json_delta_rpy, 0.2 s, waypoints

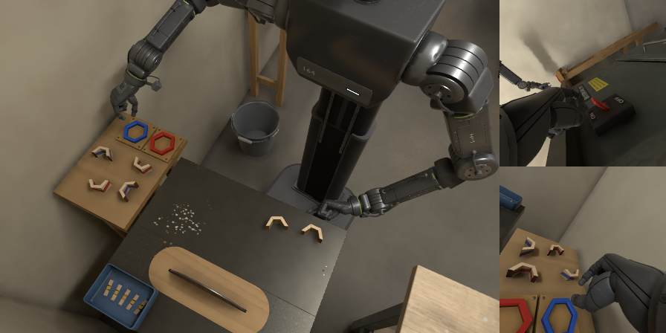R 386 -523 1035, 15 1 -99, 90 -41 14, 9, tips 12 24 105, 13 54 105, 5 37 62, -8 34 55, -18 33 50. L 271 120 820, 96 -13 -26, 14 99 0, 0, tips 28 -65 79, 24 -92 102, 4 -33 53, -8 -31 49, -19 -31 46. Base. Camera 691 181 1878, -39 -30 -87, -58 81 -2

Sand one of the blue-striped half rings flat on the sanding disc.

{"right": {"position": {"x": 7.0, "y": -3.6, "z": -3.7}, "rotation": {"roll": 1.7, "pitch": -0.7, "yaw": -1.0}, "grip": 0.12, "thumb": {"thumb_x": -0.1, "thumb_y": -0.1, "thumb_z": 0.0}, "index": {"index_x": -0.3, "index_y": 0.6, "index_z": 0.2}, "middle": {"middle_x": 0.0, "middle_y": -0.1, "middle_z": 0.6}, "ring": {"ring_x": 0.0, "ring_y": 0.3, "ring_z": 0.7}, "little": {"little_x": 0.4, "little_y": 0.0, "little_z": 0.7}}, "left": {"position": {"x": 0.1, "y": 0.0, "z": -0.1}, "rotation": {"roll": -0.1, "pitch": 0.0, "yaw": 0.0}, "thumb": {"thumb_x": -0.3, "thumb_y": -0.6, "thumb_z": -0.3}, "index": {"index_x": 0.1, "index_y": 0.1, "index_z": 0.0}, "middle": {"middle_x": 0.0, "middle_y": 0.1, "middle_z": 0.0}, "ring": {"ring_x": 0.2, "ring_y": -0.7, "ring_z": 0.0}, "little": {"little_x": 1.0, "little_y": 0.7, "little_z": 0.2}}, "base": {"forward": -0.2, "left": 0.0, "turn_left": 0.0}}
